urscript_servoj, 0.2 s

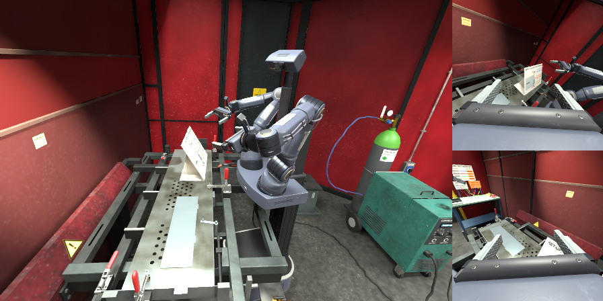R joints 26 -37 -12 133 58 62 71, 313 -244 487, 81 54 -25, 57 -81 11, 110. L joints 22 -1 -13 91 57 102 96, 381 274 562, 30 -93 -23, -86 -36 35, 110. Torso joints 574. Base. Camera 608 987 836, -28 -87 -41, -96 28 5
servoj([0.4616, -0.6527, -0.2032, 2.3277, 1.0156, 1.0842, 1.2341]) # right
rq_move(0) # right
servoj([0.3797, -0.0166, -0.2241, 1.5838, 0.9945, 1.7787, 1.6810]) # left
rq_move(0) # left
set_torso([0.574])
set_base([0.000, 0.000, 0.0000])

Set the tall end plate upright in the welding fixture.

servoj([0.4642, -0.6652, -0.2054, 2.3311, 1.0106, 1.0912, 1.2388]) # right
servoj([0.3830, -0.0235, -0.2275, 1.5879, 0.9939, 1.7854, 1.6780]) # left
set_base([0.019, -0.009, 0.0156])
